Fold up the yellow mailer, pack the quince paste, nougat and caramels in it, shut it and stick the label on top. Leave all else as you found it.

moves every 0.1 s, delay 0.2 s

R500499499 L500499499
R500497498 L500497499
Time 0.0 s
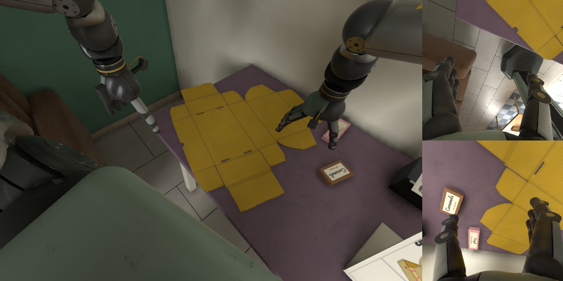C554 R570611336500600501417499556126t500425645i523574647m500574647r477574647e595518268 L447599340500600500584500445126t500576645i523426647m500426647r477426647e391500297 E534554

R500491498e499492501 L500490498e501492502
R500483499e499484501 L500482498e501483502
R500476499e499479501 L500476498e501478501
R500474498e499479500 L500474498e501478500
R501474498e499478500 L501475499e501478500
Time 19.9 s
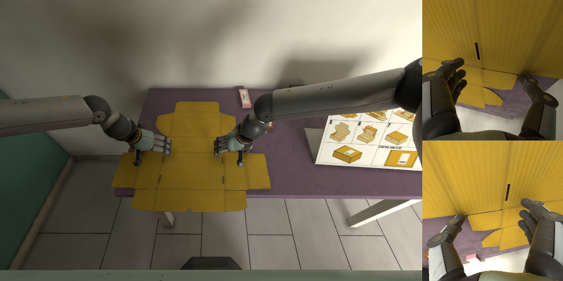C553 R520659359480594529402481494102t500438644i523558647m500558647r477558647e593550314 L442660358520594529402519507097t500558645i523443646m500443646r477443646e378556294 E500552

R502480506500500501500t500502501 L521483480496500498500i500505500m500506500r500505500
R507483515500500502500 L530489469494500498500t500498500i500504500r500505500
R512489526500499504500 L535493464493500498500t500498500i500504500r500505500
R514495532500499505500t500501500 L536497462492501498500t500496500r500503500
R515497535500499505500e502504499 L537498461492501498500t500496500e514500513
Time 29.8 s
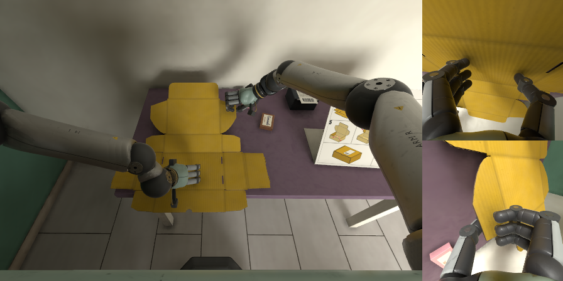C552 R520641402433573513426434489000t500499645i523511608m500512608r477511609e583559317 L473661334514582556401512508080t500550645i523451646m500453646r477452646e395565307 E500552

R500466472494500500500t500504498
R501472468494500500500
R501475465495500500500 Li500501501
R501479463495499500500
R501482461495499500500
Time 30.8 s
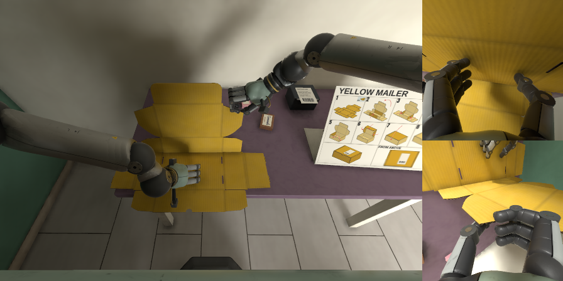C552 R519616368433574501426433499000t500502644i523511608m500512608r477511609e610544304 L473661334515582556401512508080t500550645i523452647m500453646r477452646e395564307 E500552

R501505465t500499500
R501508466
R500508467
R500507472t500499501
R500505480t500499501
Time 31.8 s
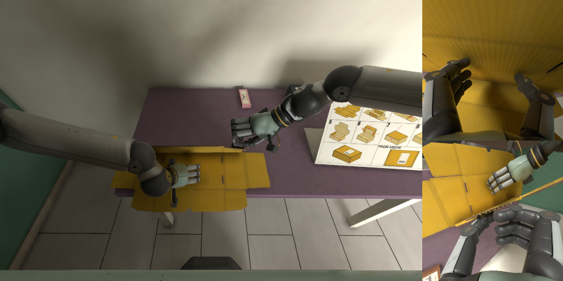C552 R520621338433574500426433500000t500501645i523511608m500512608r477511609e624547291 L473661335514582556401512508080t500550645i523452647m500453646r477452646e395564307 E500552

R499497512t500499501e494495507 Li500501500
R499496524e489494512
R499494536t500499501e484495517
R499492543e477495521 Li500501501
R499491547e476493522
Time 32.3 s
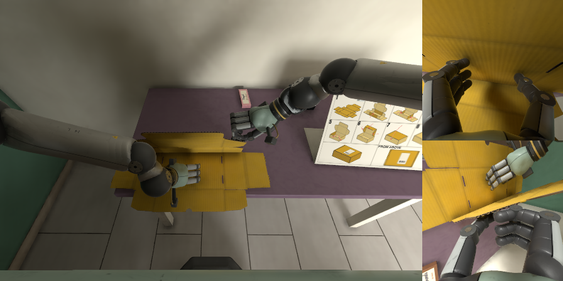C552 R520619348433574499426433500000t500500645i523511608m500512608r477511609e620545296 L473661335514582556401512508079t500550645i523451646m500453646r477452646e395564308 E500552

R499494547
R500500546502500500500
R502506547504500500500
R505513548505500500500 Li500502501
R510516545505501500500t500500499
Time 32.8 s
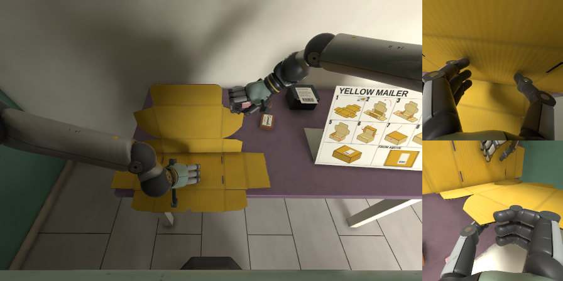C552 R520618374433574500426433498000t500500646i523511608m500512608r477511609e605544307 L473661335514582556401512508079t500549645i523451646m500453646r477452646e395564307 E500552

R525514534504501500500
R538512518503501500500 Lt500499501
R531513493501505499500e522502489
R516515470499510497500
R499513456498512497500 Li500503501
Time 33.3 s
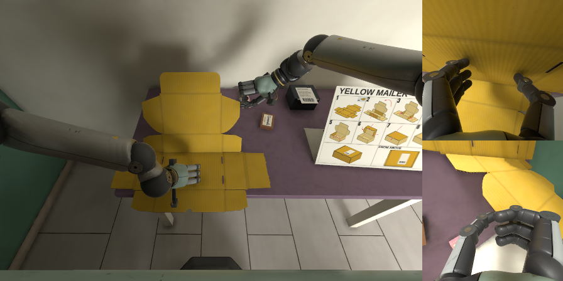C553 R533626387433574506426433497000t500500645i523511608m500512608r477511609e602548309 L473661334514582556401512508079t500549645i523451646m500453646r477452646e395564307 E500552

R490512451498512497500
R486512450498512497500
R486511450498512497500e521505481
R487512450497511497500e516503485 Li500502501
R486512450497511497500
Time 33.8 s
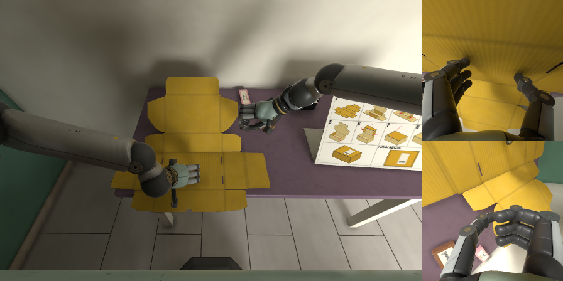C552 R529634362441578518423438517000t500500645i523511608m500512608r477511609e620552296 L473662335514582556401512508080t500550645i523452646m500453646r477452646e395565307 E500552

R486513449497512497500
R487511451497512497500
R487513449497512497500e501505500
R486512450497511497500 Lt500499500
R486512451497511497500 Li500502501
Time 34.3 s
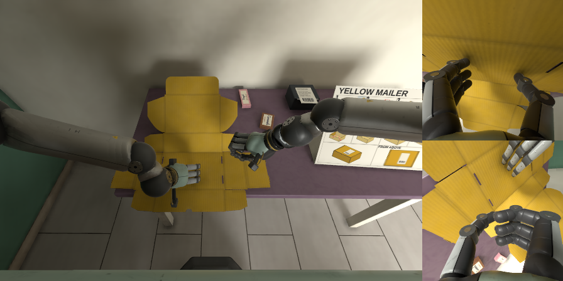C552 R522641335450583526426444538000t500500645i523511608m500512608r477511609e624555292 L473661335514582556401512508080t500550645i523452647m500453646r477452646e395564308 E500552

R487513452497512497500
R486512451498512497500e474510523
R486513452498512496500
R483518457498510497500
R478525463498509497500
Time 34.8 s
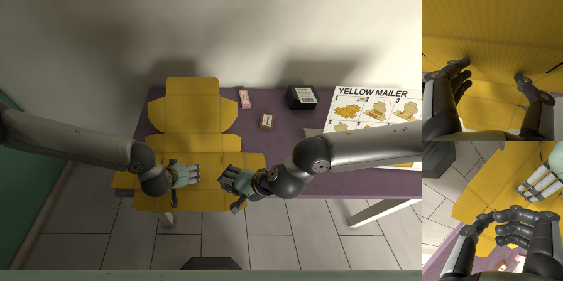C552 R515648309462587532434450556000t500500645i523511608m500512608r477511609e613561302 L473661335514582556401512508080t500550645i523452647m500453646r477452646e395564308 E500552

R474532476498506498500e440528528 Lt500498499
R470535487e455531514
R475532493500501500500 Lt500498500
R482524497
R491512498 L501506497500500501500
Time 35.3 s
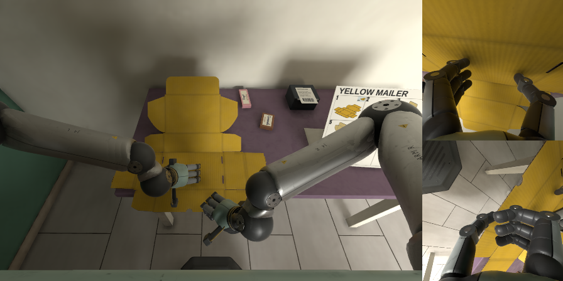C552 R502665296467588534438453563000t500500645i523511608m500512608r477511609e587576314 L474661335515582556401512508079t500550644i523452647m500453646r477452646e395564307 E500552

R497503499
hold
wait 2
Lt500498501
R501500500
hold
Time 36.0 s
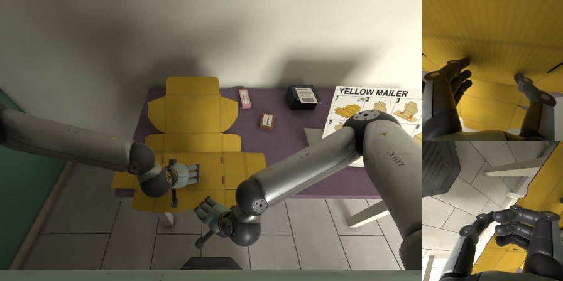C552 R499668296467588534438453563000t500500645i523511608m500512608r477511609e584580313 L474661335515581556401512508080t500550645i523452647m500453646r477452646e395564307 E500552

hold
hold
R499499502 L500499500496500501500
R498499504 L498493503492500502500
R497499506 L496492508488499503500i500502500
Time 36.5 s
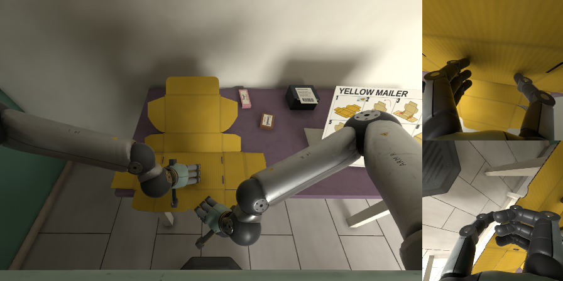C552 R499668296467588534438453563000t500500645i523511608m500512608r477511609e585580313 L474661335514582556401512508079t500549645i523452647m500453646r477452646e395564308 E500552

R496499506 L494496511484499504500t500501499i500499499
R495499506 L493499513482498504500
R495500506 L493500513482498504500e513486508
R496500507 L493500514482499504500t500501500e515488509
R496500506e497495503 L493500513482499504500e518495509
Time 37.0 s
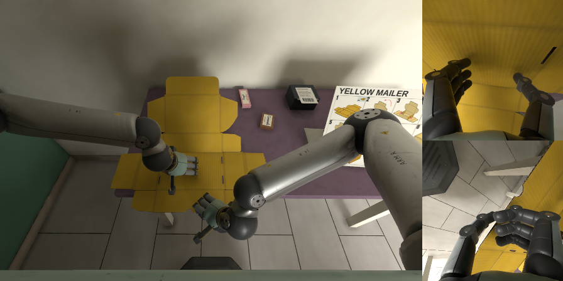C552 R497668300467588534438453563000t500500645i523511608m500512608r477511609e584579313 L470660339508595532400508503079t500549645i523453647m500453646r477452646e399556310 E500552

R497499505e497494502 L494502512483498504500
R497497504e499496501 L494505511485498504500
R499492501500499500500 L497509506491499502500
R500483500501497501500 L499510501497500501500
R501475503501496501500 L499507498
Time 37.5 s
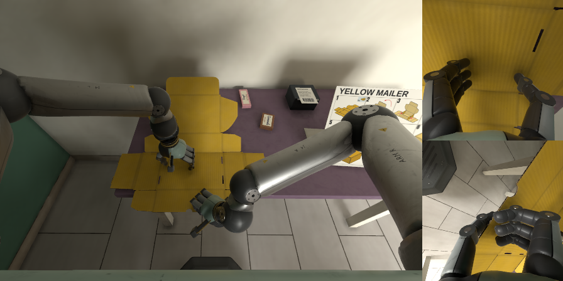C553 R495668303467588534438453563000t500500645i523511608m500512608r477511609e582577314 L467661345502600503400502499079t500550645i523452647m500453646r477452646e407555314 E500552

R500470508501494501500t500502500 L499506498500500500500
R500471514502493502500e516474499
R500472519502493502500e521475498 Li500500501
R500477524502493502500t500507497e522481494
R500481529502493502500t500508496
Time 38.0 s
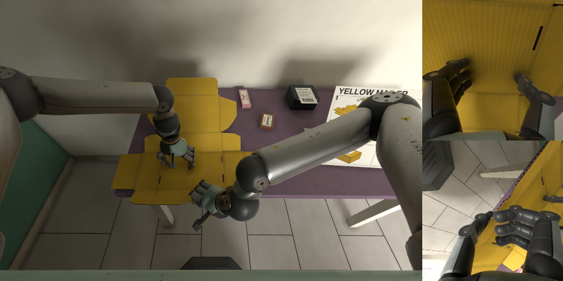C552 R495654307461586532433450555000t500495647i523511608m500512608r477511609e589566315 L467662346501600500400501499079t500549645i523452646m500452646r477452646e409556315 E500552

R499488532501494503500t500509496 Lm500499501
R499495534501494503500t500510495 Lt500501501
R499502532502494502500t500510495 Li500501501
R499507530502494502500e509504495
R499510525t500507496e505504498
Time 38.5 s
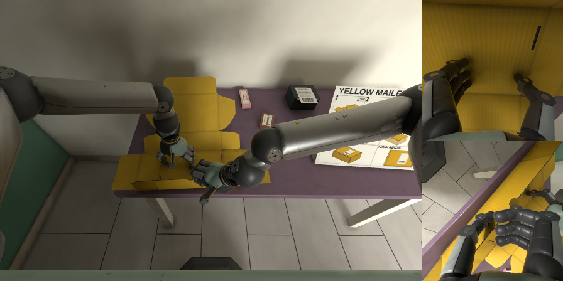C552 R495648321455584529429446546000t500497646i523511608m500512608r477511609e598562311 L466663347501600500400501499079t500549645i523451647m500452647r477452646e409556315 E500552

R500510518501499501500e500505499
R500506509t500502499 Li500502500
Lm500499500
R500501501t500499501
Rt500498502 L498506497
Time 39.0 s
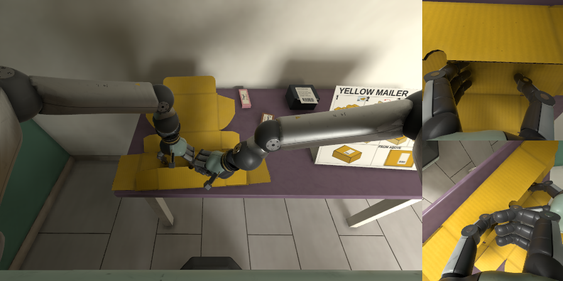C552 R495651332451583527428444541000t500506642i523511608m500512608r477511609e600563310 L467662347501600500400501499080t500549645i523451647m500452647r477452646e409556315 E500552

R500500500t500497502 Lt500501500
R502495494500500499500t500496503 L498507497
R505490486499499499500t500495503 L498509497
R505490477499501498500t500494504
R504494469499504498500t500494503 Li500503500
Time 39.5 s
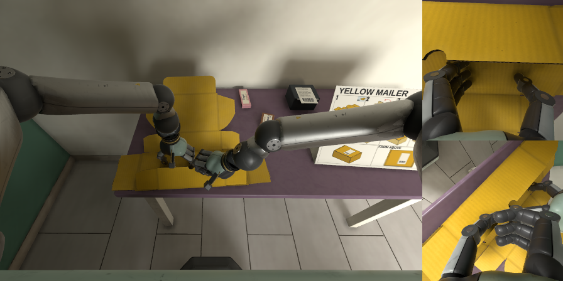C552 R495650330451583527427444540000t500505643i523511608m500512608r477511609e602562309 L467662346501600500400501499080t500550645i523451647m500452647r477452646e409556315 E500552

R505502463499503499500t500494503e501502500
R509510463499500500500
R513512474500494503500t500499500
R517509488501487506500t500501499
R519506497501484508500
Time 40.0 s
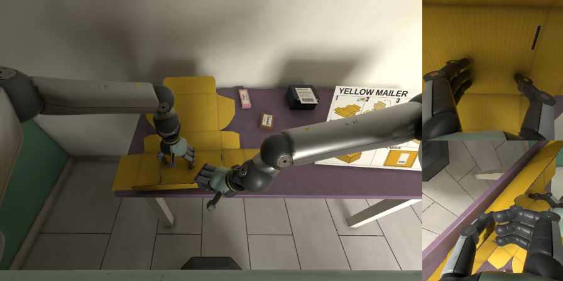C552 R500651313453584527427446542000t500498646i523511608m500512608r477511609e607566306 L467663347501600500400501499080t500550645i523452646m500452647r477452646e409556315 E500552

R519505500502483508500 Lm500499500
R518505500502483508500
R517505500502483508500
R518505500502484507500e515496483
R519504501502484507500e510495488 Li500503501m500498500r500499500
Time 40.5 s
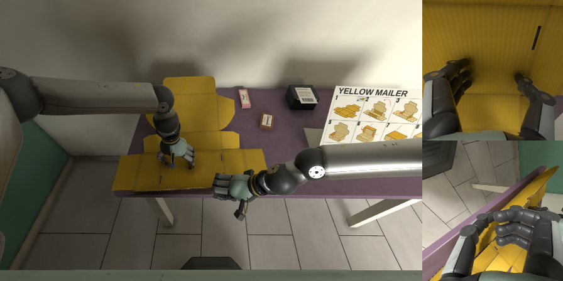C552 R510654311436575512427434518000t500499645i523511608m500512608r477511608e624567289 L467663347501600500400501499080t500550645i523452646m500452646r477452646e409556316 E500552

R520504501501486507500
R520503502501489505500
R519502503501493503500
R518501505 Lt500500501
R515498508
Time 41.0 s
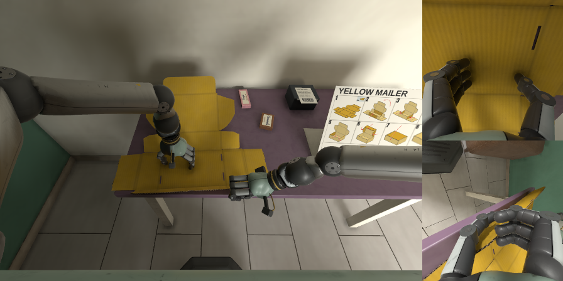C552 R521656312426567497433426497000t500499645i523511608m500512608r477511608e630565283 L467663347501600500400501499081t500550645i523452646m500452646r477452646e409556315 E500552

R512495514 Lr500499501
R507492521 Lm500501500
R503491525
R497490527e490494516 Li500502501
R491489527e487493520
